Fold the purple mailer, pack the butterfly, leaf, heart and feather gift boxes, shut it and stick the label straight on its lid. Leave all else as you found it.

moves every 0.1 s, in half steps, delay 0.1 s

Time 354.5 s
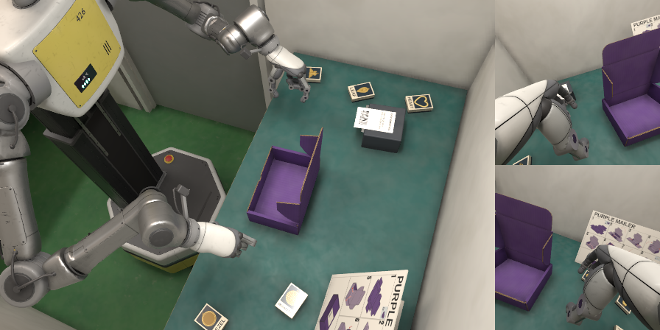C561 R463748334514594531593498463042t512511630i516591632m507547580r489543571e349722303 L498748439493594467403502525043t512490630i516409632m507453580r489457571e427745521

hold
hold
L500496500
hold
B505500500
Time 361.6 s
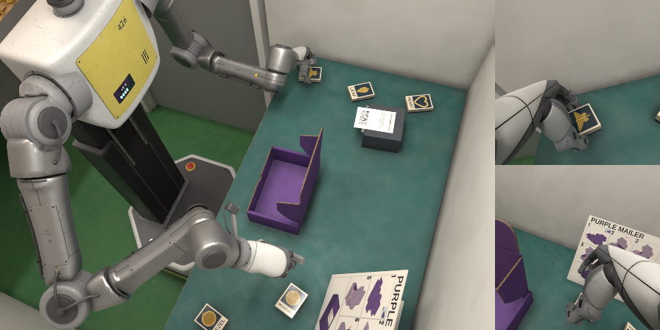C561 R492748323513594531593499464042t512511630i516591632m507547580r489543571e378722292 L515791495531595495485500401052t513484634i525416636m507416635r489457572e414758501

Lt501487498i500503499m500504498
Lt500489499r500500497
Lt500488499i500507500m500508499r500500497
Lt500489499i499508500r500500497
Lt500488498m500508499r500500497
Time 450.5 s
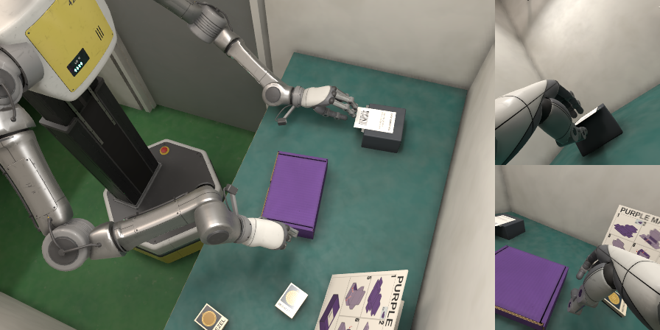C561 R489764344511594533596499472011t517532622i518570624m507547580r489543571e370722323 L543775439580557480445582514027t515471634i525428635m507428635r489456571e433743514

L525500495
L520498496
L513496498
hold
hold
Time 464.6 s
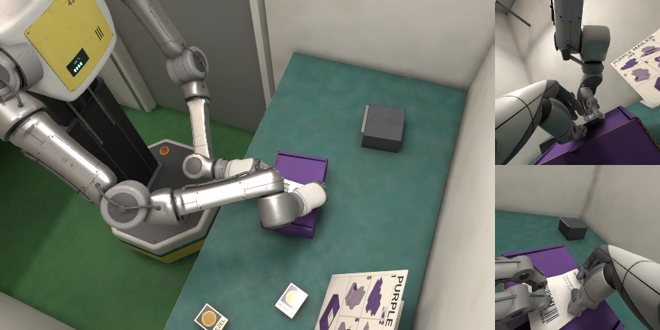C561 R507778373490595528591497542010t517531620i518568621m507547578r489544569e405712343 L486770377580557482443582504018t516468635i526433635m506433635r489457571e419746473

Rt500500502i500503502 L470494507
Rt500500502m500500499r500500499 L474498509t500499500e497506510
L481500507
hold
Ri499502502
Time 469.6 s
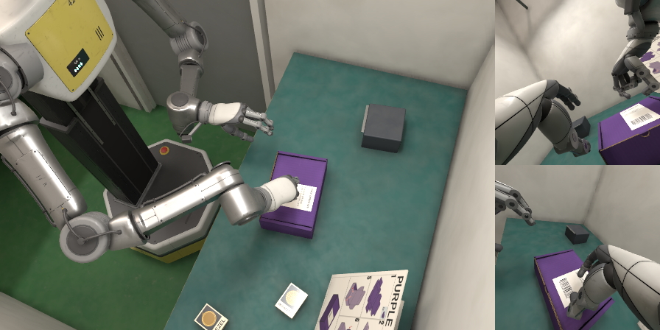C561 R489762370491596528591496542020t516526623i517576624m507547580r489544571e386711323 L475753411569570483430571508073t511494634i526404636m507404635r489457571e415753507

R491452468t500499500i500501500e497466476 Lm500498500
R491452468t499496500i499504500 Lt499506500i500494500m500494500
R490456472t499494502i500506502 Lt499506500i500494500m500494500
R493472483t499494502 Lm500495500
Rt499495502i500504502
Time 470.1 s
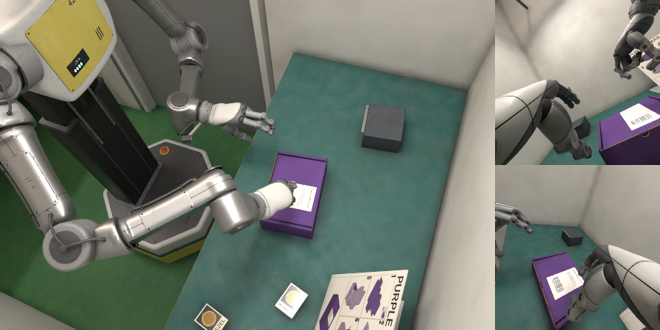C561 R486751361491595528591496542027t515521623i516582624m507547580r489544571e383704317 L475753411569570483430571508087t510501634i526398636m507398636r489457571e415753507

hold
hold
hold
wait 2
L497498503
hold
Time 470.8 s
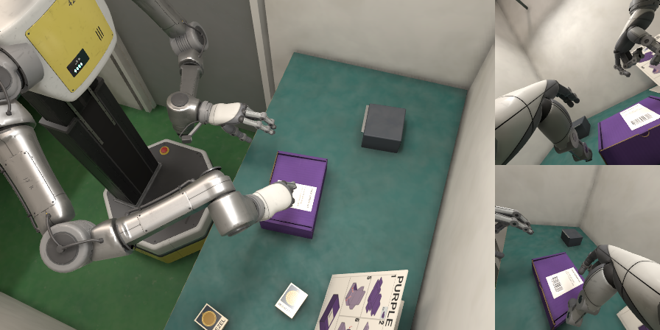C561 R486749360490595528591497542034t514516625i516586626m507547580r489544571e383703316 L475753411569570483430571508091t510503634i526396636m507395635r489457571e414753507

hold
hold
hold
hold
hold
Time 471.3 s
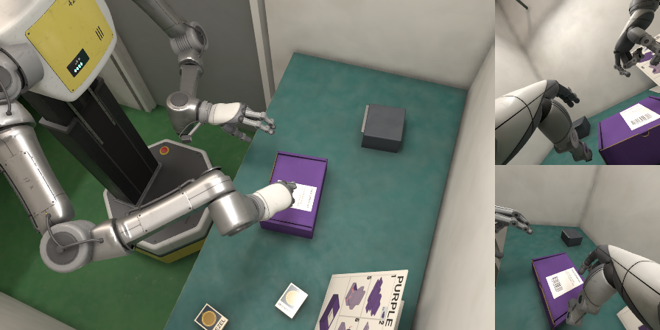C561 R486750360490595528591497542034t514516625i516586626m507547580r489544571e383703316 L475753411569570483430571508091t510503634i526396636m507395635r489457571e414753507

hold
hold
hold
hold
hold
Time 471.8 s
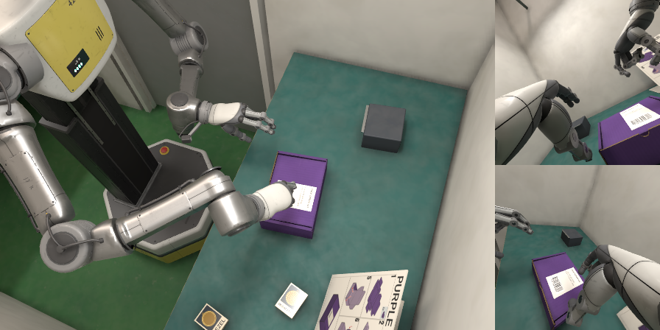C561 R486750360490595528591497542034t514516625i516586626m507547580r489544571e383703316 L475753411569570483430571508091t510503634i526396636m507395635r489457571e414753507

done
